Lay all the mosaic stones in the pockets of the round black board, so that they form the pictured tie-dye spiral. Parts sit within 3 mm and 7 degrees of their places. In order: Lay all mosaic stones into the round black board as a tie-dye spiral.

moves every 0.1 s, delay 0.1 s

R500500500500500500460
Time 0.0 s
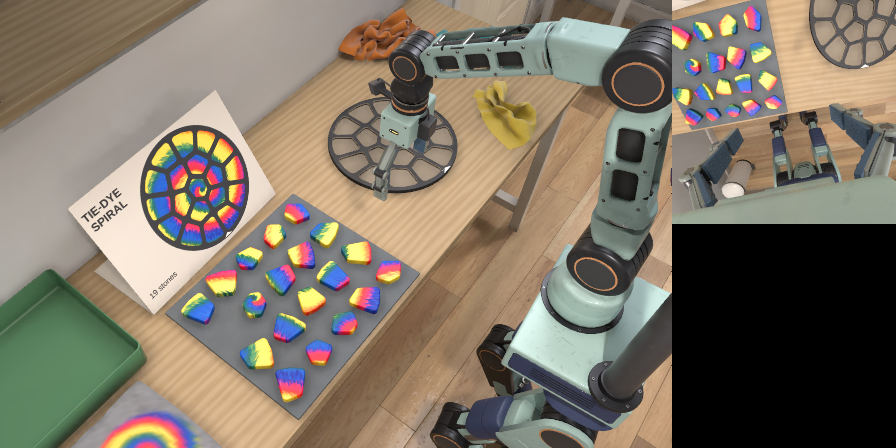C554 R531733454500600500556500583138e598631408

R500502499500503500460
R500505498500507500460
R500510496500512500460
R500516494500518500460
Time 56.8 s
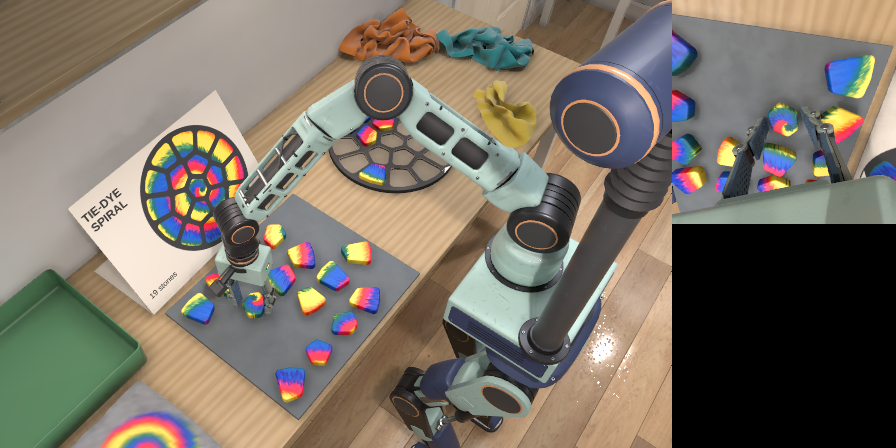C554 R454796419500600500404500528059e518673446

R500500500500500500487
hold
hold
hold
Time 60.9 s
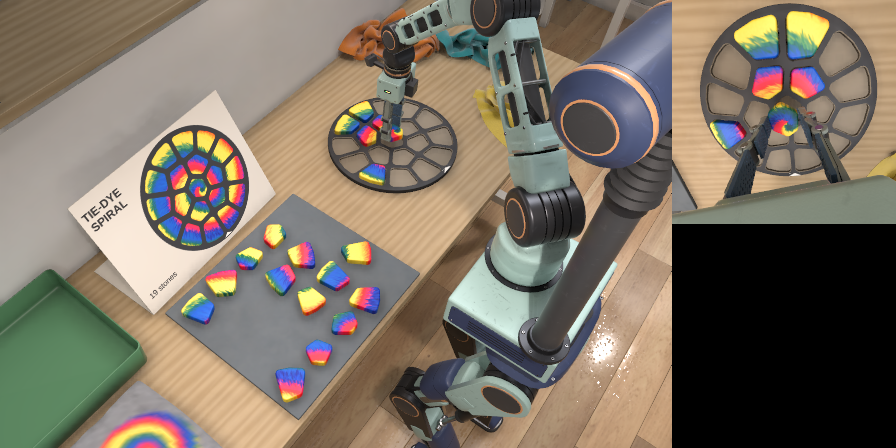C554 R536788544500600500549500587048e572663486

R502503504500503500500
R501501502
hold
hold
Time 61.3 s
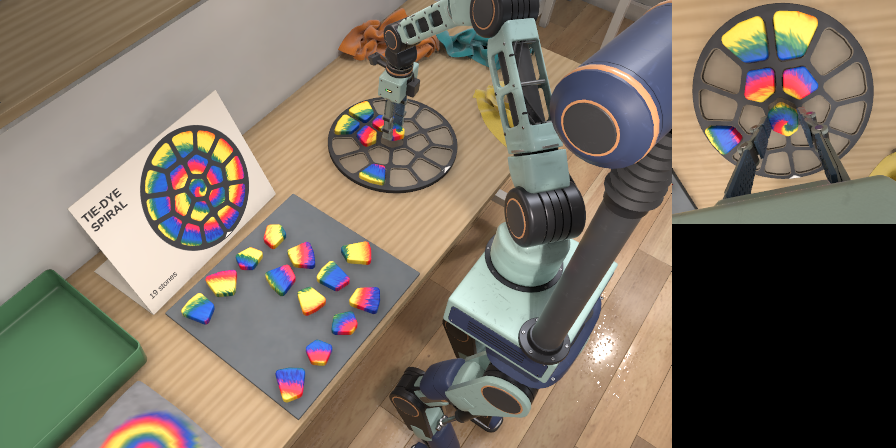C554 R536789545500600500552500585048e572665487

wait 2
R499506500
R498511499500499500500
R499512499
R500509500
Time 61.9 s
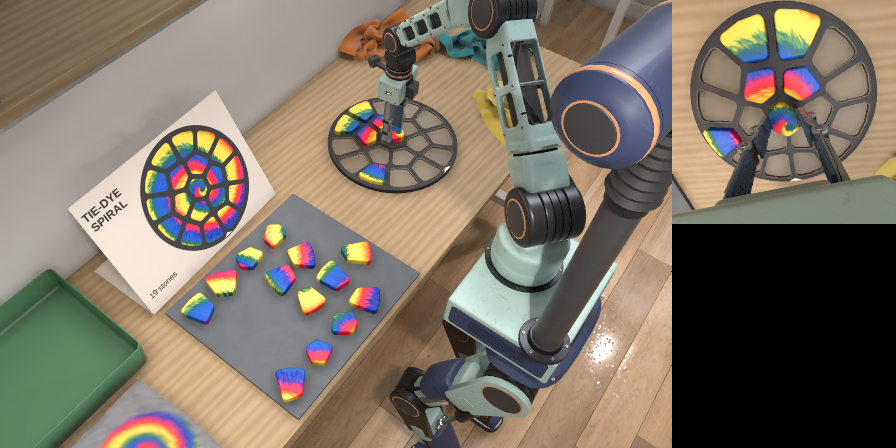C554 R536791545500600500552500585048e572666488

R500507501
R500506500
R500504500
R500502500
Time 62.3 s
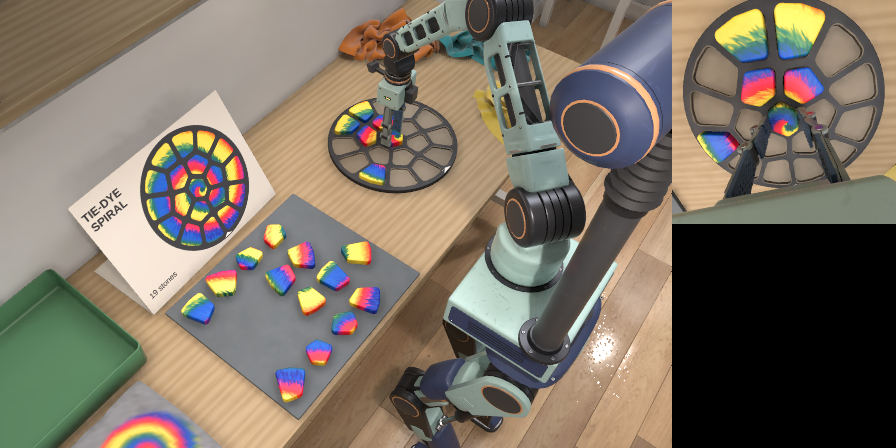C554 R536795545500600500552500586048e571668490

hold
R500501500500500500506
hold
hold
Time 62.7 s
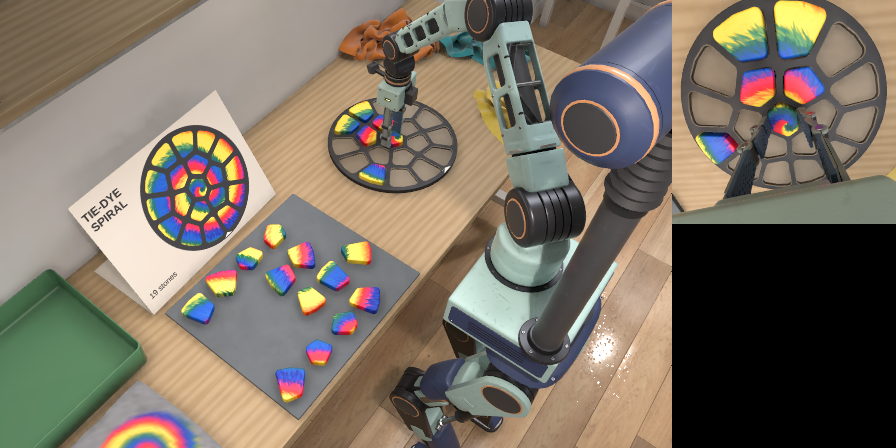C554 R536796545500600500552500586050e571668490

hold
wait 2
R500493500
R499487500
R498484498500501500500
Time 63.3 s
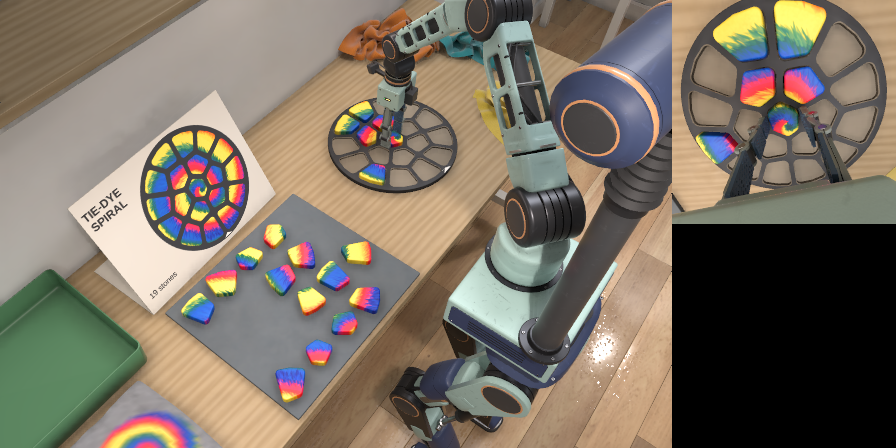C554 R536795545500600500552500586054e571668489

R496484495500504500505
R490485489500507500500
R484489482500510500500
R477492474500513500500
